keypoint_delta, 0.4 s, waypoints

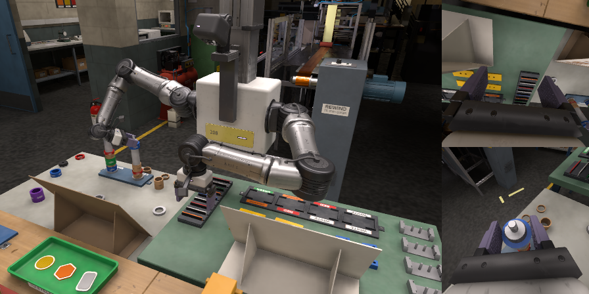R -421 635 1350, 82 44 38, 42 0 -91, 52. L -70 556 764, 0 100 0, -91 0 42, 94. Base. Camera 865, 1 44 90, 100 -2 0

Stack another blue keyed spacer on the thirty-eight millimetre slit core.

R500562500504500491496500509 L500500500 B500500500
